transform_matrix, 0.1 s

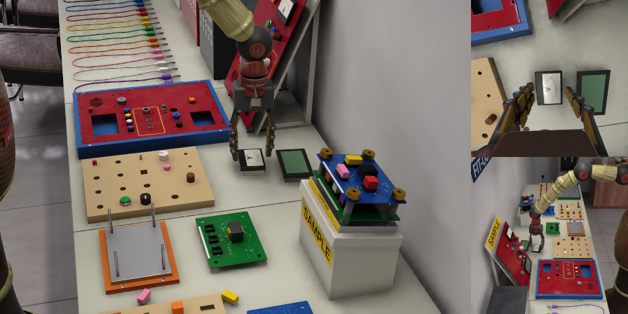R 749 119 874, 0 0 -100, 99 12 0, 69. Base. Camera 736 -1279 1744, -2 84 -54, 100 3 1
matrix: -0.122 0.992 0.000 0.749 0.992 0.122 0.004 0.119 0.004 0.000 -1.000 0.874; gripper: 0.069
base: 0.000 0.000 0.000

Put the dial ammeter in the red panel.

matrix: -0.122 0.992 -0.001 0.749 0.992 0.122 0.004 0.119 0.005 -0.001 -1.000 0.861; gripper: 0.029
